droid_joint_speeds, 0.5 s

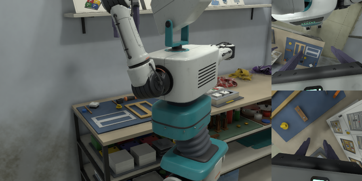R joints 103 94 -103 95 -91 90 -19, 349 -564 100, -1 0 -100, 35 -94 0, 59. L joints 162 9 -113 70 -21 109 -122, 302 37 518, 0 0 -100, 0 100 0, 128. Torso joints 392. Base. Camera -462 960 634, 59 -75 -31, -79 -61 -4

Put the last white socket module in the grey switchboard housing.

[-0.08, -0.83, -0.10, -0.67, 0.20, -0.16, 1.17, 0.54, 0.00, 0.00, 0.00, -0.01, 0.00, 0.00, 0.00, 0.00, -0.001, 0.000, 0.000, 0.000]
